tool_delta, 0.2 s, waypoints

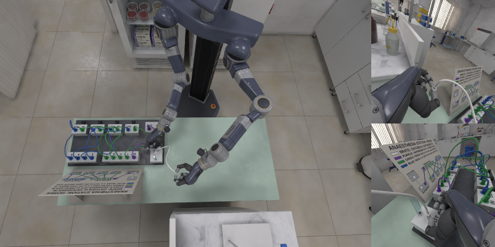R -132 1131 261, 13 73 -67, -98 -1 -20, 14, tips 17 27 106, 17 67 108, 6 44 75, -11 40 68, -21 39 59. L -11 943 104, -83 55 13, 15 0 99, 3, tips 19 -33 106, 20 -58 107, 7 -45 63, -10 -43 56, -22 -42 51. Base. Camera 1963, 4 93 36, 100 -4 0

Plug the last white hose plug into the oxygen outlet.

R513500466501500499501t500500500i500500500m500500500r501500500l501500499 L500500500500500500497t501493497i501508495m500500501r500500500l501500500 B500500500
